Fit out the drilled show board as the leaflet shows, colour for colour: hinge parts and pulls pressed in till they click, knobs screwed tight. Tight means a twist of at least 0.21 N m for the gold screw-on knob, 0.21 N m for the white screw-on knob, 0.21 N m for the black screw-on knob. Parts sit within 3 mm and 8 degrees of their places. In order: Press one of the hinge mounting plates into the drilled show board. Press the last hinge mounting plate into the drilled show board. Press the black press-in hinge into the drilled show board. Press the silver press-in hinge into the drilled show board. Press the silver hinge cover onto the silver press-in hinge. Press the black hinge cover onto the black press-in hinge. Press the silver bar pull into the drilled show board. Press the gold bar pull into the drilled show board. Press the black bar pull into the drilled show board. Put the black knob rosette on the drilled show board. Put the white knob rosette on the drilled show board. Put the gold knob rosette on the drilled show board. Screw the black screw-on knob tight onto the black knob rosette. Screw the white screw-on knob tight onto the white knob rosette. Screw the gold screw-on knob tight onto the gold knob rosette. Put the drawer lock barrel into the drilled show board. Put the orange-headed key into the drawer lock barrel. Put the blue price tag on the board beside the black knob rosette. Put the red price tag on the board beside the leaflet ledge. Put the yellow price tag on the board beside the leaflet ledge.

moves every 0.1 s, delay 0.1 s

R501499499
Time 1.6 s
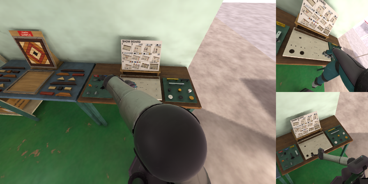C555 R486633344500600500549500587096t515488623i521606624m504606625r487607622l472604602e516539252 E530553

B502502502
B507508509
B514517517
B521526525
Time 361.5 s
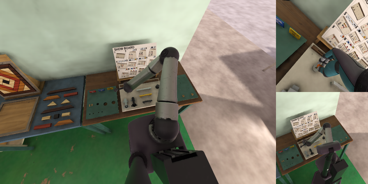C562 R477702368503600501474500597000t515537624i524552625m505551625r490543555l478542551e546587347 E488560

R501503499
R501502499
hold
hold
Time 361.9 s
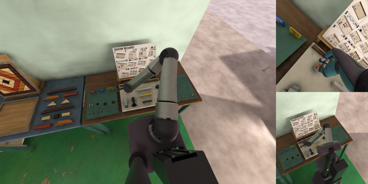C562 R477703368503600501474500597000t515537624i524552625m505551625r490543555l478542551e546587348 E488560

hold
R501502499
R501504499t501516494i497493497m500490494
R501506499
R501506499
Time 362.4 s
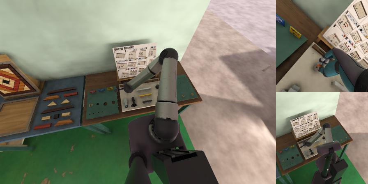C562 R477705368503600501474500597000t516537624i523552625m507551625r490543555l478542551e545588348 E488560

R501506499
R501506499500500500500m498492495
R501505500
R500504500
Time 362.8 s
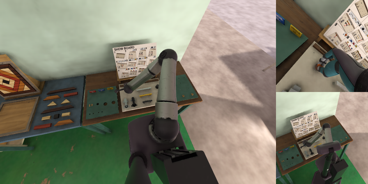C562 R477707368503600501474500597000t516537624i523553625m506551625r490543555l478542551e545590348 E488560

hold
R501501499
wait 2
R501500499t500508498i499496499m500495498
R501499499t500499500i500499500m500499500
R501498499t500498500i500502500m500502500
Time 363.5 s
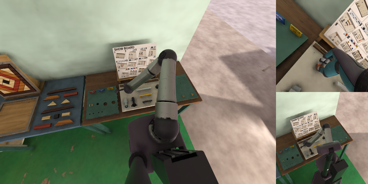C562 R477707368503600501474500597001t515536624i523553625m506551625r490543555l478542551e545590349 E488560

R501495499t500496500i500505500m500504500
R501485498t500491499i500512500m500513499r500499502l500499501e503488496
R499475499t500489500i500513500m500515500r500496504l501498504e505482494
R489472500t500495500m500511500r500499505l500498503
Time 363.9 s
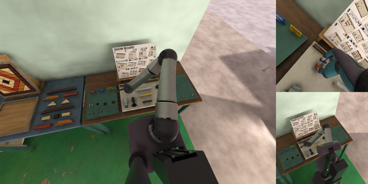C562 R477705367503600501474500597015t515530624i523560625m506559625r490543556l478542551e546587347 E488560

R477476501i501504500m500505501r500499503l501498505
R460484502500501501500r500500506l500500503
R447492503l500500503e459505503
R438496504500502501500r500499505l500500502e453513504
